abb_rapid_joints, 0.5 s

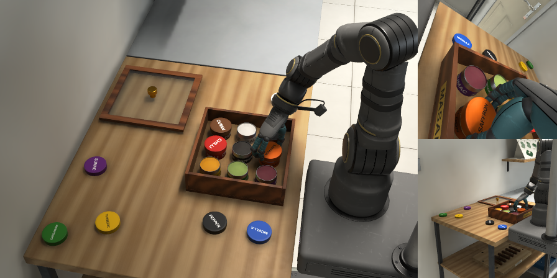R joints 83 -1 34 143 44 53 -131, 274 -104 883, -4 -5 -100, 64 77 -6, 50, tips 12 9 105, 17 73 105, 3 72 105. Torso joints 517. Base. Camera 233 846 1887, 14 -68 -72, -98 -20 -1
MoveAbsJ [83.2,-1.5,34.5,143.1,44.3,53.3,-130.8], vmax, fine, tool0;
g_MoveTo 50.4;
Set_thumb [12.4,9.1,104.7];
Set_index [17.5,72.5,105.4];
Set_middle [3.1,71.8,105.2];
Set_torso [516.8];
Set_base [0.0,0.0,0.0];

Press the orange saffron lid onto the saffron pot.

MoveAbsJ [84.1,1.3,33.2,142.9,45.7,54.0,-134.5], vmax, fine, tool0;
g_MoveTo 35.6;
Set_thumb [14.0,32.6,100.6];
Set_index [16.7,55.2,103.8];
Set_middle [3.4,64.4,104.3];
Set_base [0.0,0.1,0.0];
